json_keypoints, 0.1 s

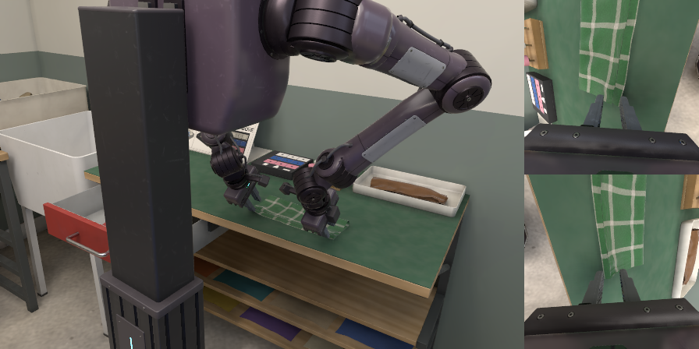R 368 -118 856, 60 3 -80, 80 3 60, 26. L 366 123 855, 61 2 -80, -79 -4 -61, 26. Base. Camera -526 -546 1404, 75 54 -38, 59 -81 2
{"right": {"points": [295.9, -121.6, 951.6, 350.1, -119.1, 842.2, 386.6, -117.6, 869.9]}, "left": {"points": [293.7, 120.0, 950.7, 348.2, 121.8, 841.3, 384.6, 123.6, 869.1]}, "base": [0.0, 0.0, 0.000]}

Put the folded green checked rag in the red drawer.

{"right": {"points": [299.3, -121.0, 962.5, 338.6, -118.5, 845.9, 385.3, -116.8, 874.6]}, "left": {"points": [296.2, 119.3, 961.5, 335.9, 120.9, 845.0, 382.5, 123.1, 873.8]}, "base": [0.0, 0.2, 0.000]}
